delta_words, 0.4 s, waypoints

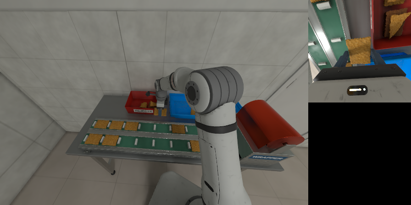R 46 561 502, 1 100 0, 12 0 99, 69. Base. Head 29 44. Camera 686, 0 69 72, 100 0 0

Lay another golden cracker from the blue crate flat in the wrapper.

R left 112 down 6 near 100 ccw 2 close 2 B500500500
